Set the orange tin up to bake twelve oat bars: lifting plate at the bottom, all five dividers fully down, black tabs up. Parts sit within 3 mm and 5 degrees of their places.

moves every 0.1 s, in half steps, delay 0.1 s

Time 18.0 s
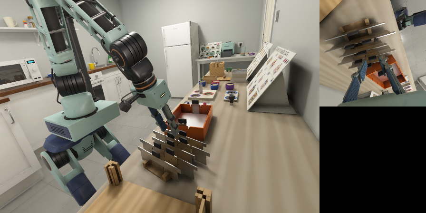C522 R496565363525593526429500570043e420443377

R500516500
R500506500
R500500500
hold
R500498500500500500475
hold
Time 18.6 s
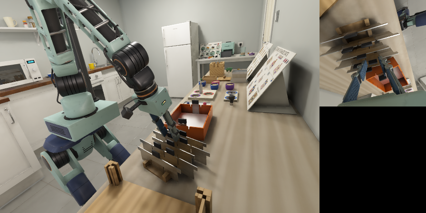C522 R496569363525593526429500570043e421444375

hold
hold
hold
hold
R500498500
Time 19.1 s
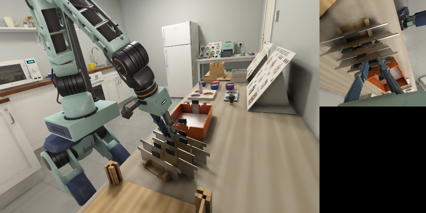C522 R496569363525593526429500570029e421444375

R500480500
R500456500
R500430500
R500414502
R507410513500508500500
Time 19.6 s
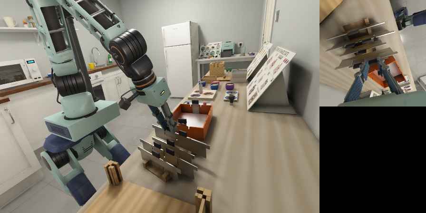C522 R496560363525593526429500570029e418441380

R517420525502518500500
R526448540502526500500
R532480547502532500500
R534496550500536500500
R534500550500536500500
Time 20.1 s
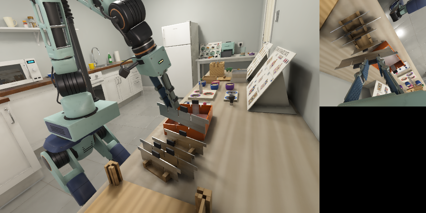C522 R501543371530593521443500582029e413436394

R534498550500538498500
R534500548500536498500
R534498550502536500500
R534500550502536500500
R534500548500536498500
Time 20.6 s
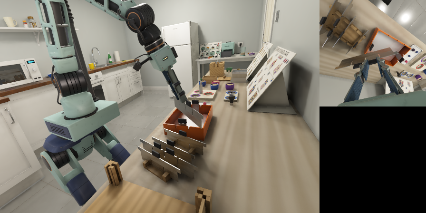C522 R511543384535593509475500597029e413434402

R532500549500538498500
R532498549500538500500
R534498548502536500500
R534500550502536500500
R532500549500536498500
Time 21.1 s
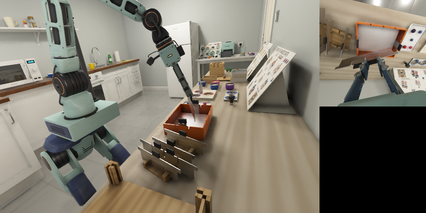C522 R520543398536593496510500600029e418435405

R532502549500536498500
R529506545500534498500
R523512534502526498500
R515514524502518498500
R506510511
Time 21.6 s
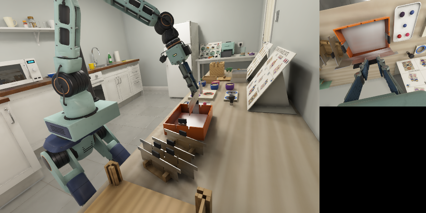C522 R529544410534593485540500592029e428438409

R503504504500502500500
hold
hold
R500514500504500501500
R500528500506500501500
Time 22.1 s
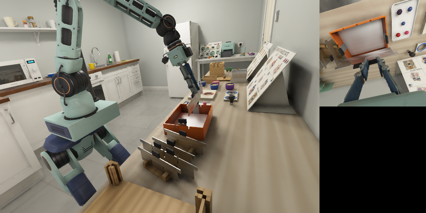C522 R530546411534593484543499590029e430438409

R500538498506500499500
R498540500504500499500
R500536500
R500528500
R498524500
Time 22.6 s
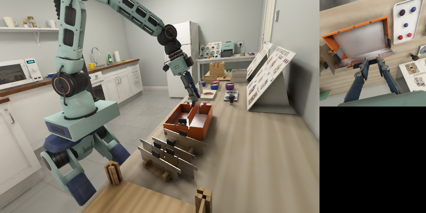C522 R530556411534593488543496590029e434440408

R500520500
R500512498
R497508496
R500508498
R500512500496500501500
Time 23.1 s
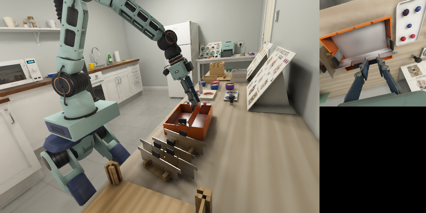C522 R529560411534593488543496590029e436441408

R503516504495500503500
R503522505493500504500
R503526504
R500528502
R498522500
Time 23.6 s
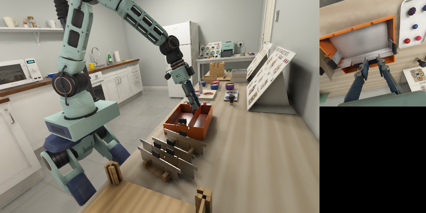C522 R530566412532593484543501590029e441443410

R498516500
R500510500
hold
hold
R500502500500500500514
hold
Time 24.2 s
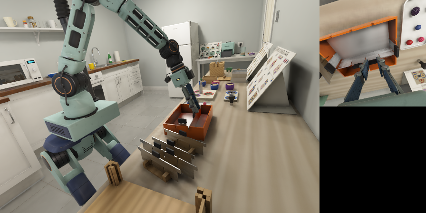C522 R530569412533593484543500590029e443444411

hold
hold
hold
hold
R500486500
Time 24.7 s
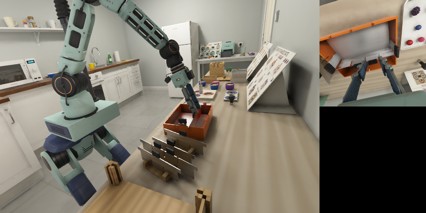C522 R530569412533593484543500590043e443444411

R500462500
R497438495500498500500
R492418481500492500500
R482428463500482500500
R470460443500472502500
